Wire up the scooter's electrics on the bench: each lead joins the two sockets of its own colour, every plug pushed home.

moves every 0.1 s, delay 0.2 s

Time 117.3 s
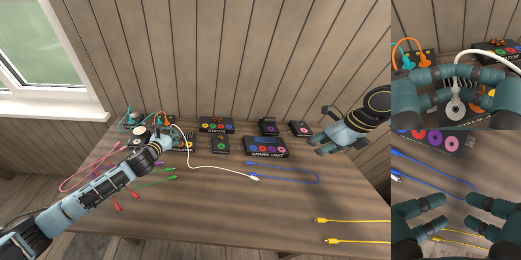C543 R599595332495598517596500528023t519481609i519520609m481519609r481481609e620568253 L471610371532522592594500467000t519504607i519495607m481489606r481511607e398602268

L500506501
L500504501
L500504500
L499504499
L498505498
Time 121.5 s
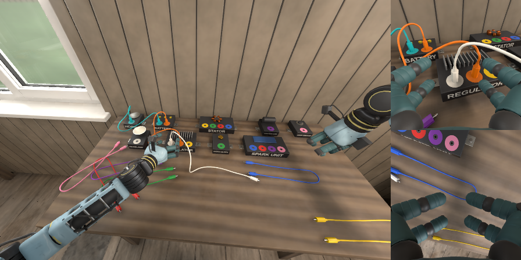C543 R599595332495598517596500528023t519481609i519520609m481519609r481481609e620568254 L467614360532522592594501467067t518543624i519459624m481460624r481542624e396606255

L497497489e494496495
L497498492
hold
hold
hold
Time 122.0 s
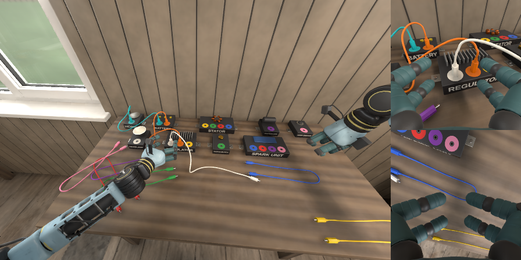C543 R599595332495598517596500528023t519481609i519520609m481519609r481481609e620568254 L466614357532522592594501467065t518540624i519459624m481460624r481541624e394605253

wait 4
L499500499
hold
hold
L497493495t500487488i500514487m500514487r500486487
L495485492t500486487
L493472495498501503500t500488488i500512488m500512488r500488488
L497464500496502509500t500492494i500508493m500508493r500492493
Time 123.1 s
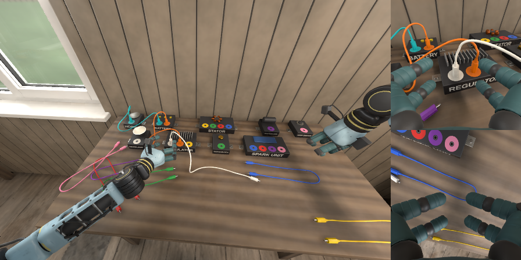C543 R599595332495598517596500528023t519481609i519520609m481519609r481481609e620568253 L466613356532522592594501467052t519533619i519466619m481466619r481534620e393604252

L511467498497506522500t500492497i500508496m500508496r500492496
L528477491500511534500t500497498i500503498m500502498r500493497
L540488486503516543500t500496499i500504499m500504499r500498499e513488546
L545496484504519546500t500498499i500503499m500503499r500497498e521493546
L543501485505521547500t500494497i500509495m500509495r500492495e524493544
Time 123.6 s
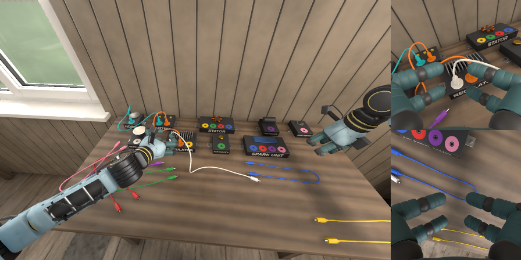C543 R599595332495598517596500528023t519481609i519520609m481519609r481481609e620568253 L470601354532533589588526459027t519521609i519478609m481478609r481521609e389596262

L540503484505523546500t500498499i500504498m500504498r500496498e525492541
L535505483505526546500t500494497i500509495m500509495r500491495e523488537
L531505482505528546500t500502502i500497503m500498503r500503503e521485534
L527506481506530546500m500497503e519482530
L523506480506531545500e517480527
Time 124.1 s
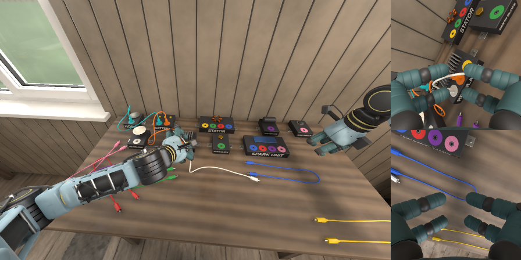C543 R599595332495598517596500528023t519481609i519520609m481519609r481481609e620568253 L488602347531549581533575442014t519515607i519486606m481485606r481514605e398592281

L519506479506533544500e516478525
L515506479505534543500
L512505480505536542500
L510504481505537541500
L509504482505539540500
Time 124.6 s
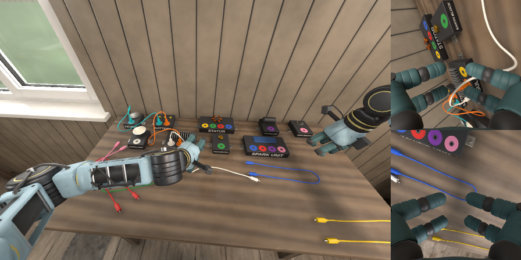C543 R599595332495598517596500528023t519481609i519520609m481519609r481481609e620568253 L497606339530563572453575453022t519519609i519481609m481481609r481519609e405584292

L508503483505540538500
L508502485505541537500
L508501487505542536500e511471514
L509500490505544534500
L510498493505545533500
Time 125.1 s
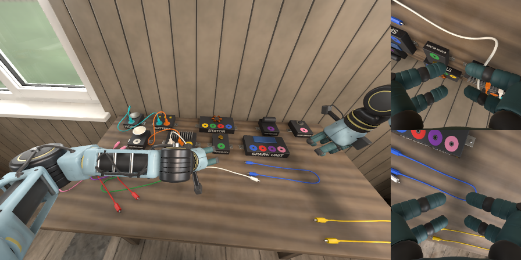C543 R599595332495598517596500528023t519481609i519520609m481519609r481481609e620568253 L502608331527575560405533502022t519519609i519481609m481481609r481519609e410574300

L512497496504546531500
L514497498504546530500
L517496499504547528500
L520496501504548527500
L523495502504549525500
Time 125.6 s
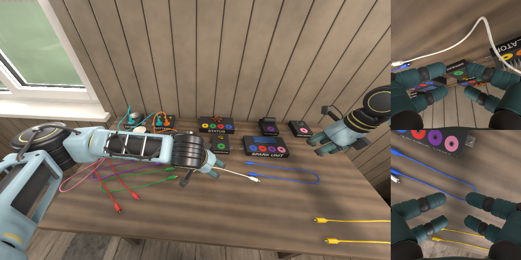C543 R599595332495598517596500528023t519481609i519520609m481519609r481481609e620568253 L507608329525585547425486564022t519519609i519481609m481481609r481519609e416562305

L525495503504549524500
L528495503504549522500
L532495503504548520500
L536495501505542516500
L538496500506535512500
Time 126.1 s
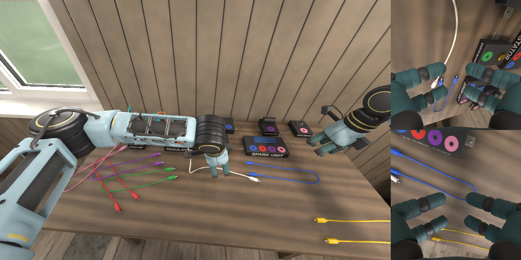C543 R599595332495598517596500528023t519481609i519520609m481519609r481481609e620568253 L518606330522591534495466594022t519519609i519481609m481481609r481519609e428554308

L534497499505522507500
L528498498503511503500
L517499498
L507499498
hold
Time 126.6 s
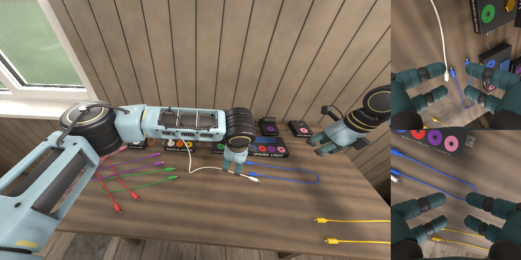C543 R599595332495598517596500528023t519481609i519520609m481519609r481481609e619568253 L533605331521593531537464586022t519519609i519481609m481481609r481519609e444551309

hold
hold
hold
B500496500
B500486500
B499474500
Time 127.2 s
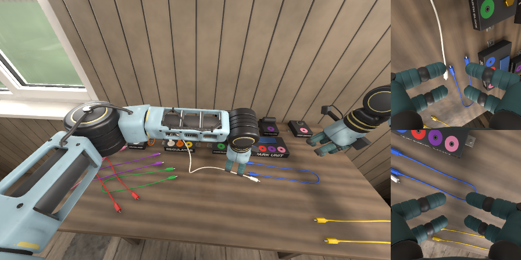C543 R599595332495598517596500528023t519481609i519520609m481519609r481481609e620568253 L534605330521593531537463585022t519519609i519481609m481481609r481519609e446551309

B499467500
B500471500
B500484500
hold
hold
